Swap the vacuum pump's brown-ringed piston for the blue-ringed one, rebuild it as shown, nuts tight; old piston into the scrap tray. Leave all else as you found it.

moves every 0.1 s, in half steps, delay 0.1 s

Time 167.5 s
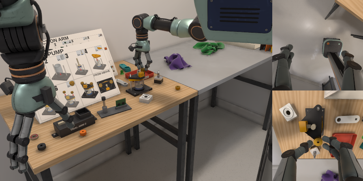C527 R504619550500600500420500560025t500478646i512520647m488521647e566558500 L449583354500600500545500589126t500575645i512426647m488426647e468459312

R502498500500384500500
R502498500500388500500
R502498500500388500500
R502498502500388500500
R502498502500388500500
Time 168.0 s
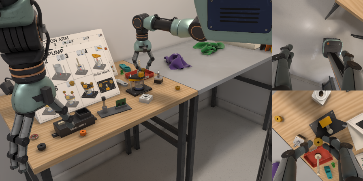C527 R504619551500600500407500462025t500478646i512520647m488521647e566558500 L449583354500600500545500589126t500575645i512426647m488426647e468459312

R502498500500388500500
R500500498500386500500
R500500500500388500500
R500500500500388500500
R500500500500386500500
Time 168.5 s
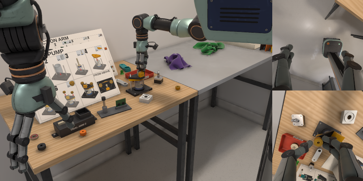C527 R503619551500600500483500401025t500478646i512520647m488521647e565558501 L449583354500600500545500589126t500575645i512426647m488426647e468459312

R500502498500388500500
R500502498500394500500
R500500498500432500500
R500498498500474500500
R502498498
